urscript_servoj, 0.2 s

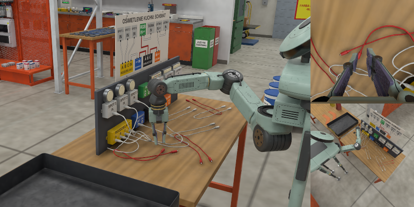R joints 52 110 -87 103 111 -93 115, 697 -2 76, -6 -6 -100, 89 44 -8, 22. Torso joints 577. Base. Camera 118 1287 729, 40 -86 -32, -90 -44 3
servoj([0.9157, 1.9241, -1.5231, 1.8026, 1.9331, -1.6218, 2.0024])
rq_move(209)
set_torso([0.577])
set_base([0.000, 0.000, 0.0000])

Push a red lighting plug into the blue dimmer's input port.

servoj([0.9322, 1.9039, -1.5275, 1.7894, 1.9436, -1.6374, 2.2787])
